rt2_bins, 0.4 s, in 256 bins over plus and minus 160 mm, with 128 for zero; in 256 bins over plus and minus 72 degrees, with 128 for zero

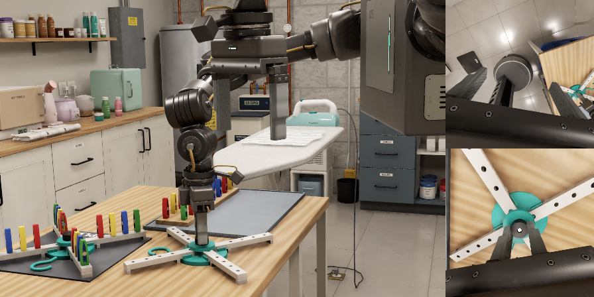R 486 -142 48, 0 0 -100, -20 98 0, 27. L 383 312 355, 0 0 -100, 60 -80 0, 110. Base. Camera 400 1124 469, 2 -98 -17, -100 -2 -3

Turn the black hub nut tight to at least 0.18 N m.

0 128 128 129 128 128 128 167 128 128 128 128 128 128 0 128 128 128
